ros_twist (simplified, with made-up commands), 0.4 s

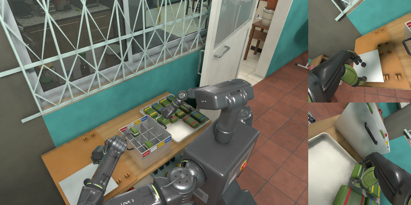R 520 -260 56, 27 -3 -96, 10 99 0, 32, tips 15 14 124, 15 79 125, 6 44 64, -9 41 57, -21 40 52. L 432 282 218, 1 0 -100, -96 -28 -1, 50, tips 15 -14 124, 24 -79 125, 7 -79 125, -10 -40 66, -22 -39 60. Base. Camera -184 574 1089, 55 -56 -62, -72 -70 -1

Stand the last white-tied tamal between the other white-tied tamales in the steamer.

right_twist: {linear: {x: -0.002, y: 0.004, z: 0.198}, angular: {x: 0.00, y: -0.01, z: -0.15}}
right_gripper: {position: 0.017}
right_thumb: {thumb_x: 0.000, thumb_y: 0.000, thumb_z: 0.000}
right_index: {index_x: 0.000, index_y: 0.000, index_z: 0.000}
right_middle: {middle_x: 0.000, middle_y: 0.004, middle_z: -0.004}
right_ring: {ring_x: -0.001, ring_y: 0.007, ring_z: -0.005}
right_little: {little_x: -0.002, little_y: 0.004, little_z: -0.001}
left_twist: {linear: {x: 0.000, y: 0.000, z: 0.000}, angular: {x: 0.00, y: 0.00, z: 0.00}}
left_gripper: {position: 0.050}
left_thumb: {thumb_x: 0.000, thumb_y: 0.000, thumb_z: 0.000}
left_index: {index_x: 0.000, index_y: 0.000, index_z: 0.000}
left_middle: {middle_x: 0.000, middle_y: 0.000, middle_z: 0.000}
left_ring: {ring_x: 0.000, ring_y: 0.000, ring_z: 0.000}
left_little: {little_x: 0.000, little_y: 0.000, little_z: 0.000}
cmd_vel: {linear: {x: 0.000, y: 0.000}, angular: {z: 0.000}}
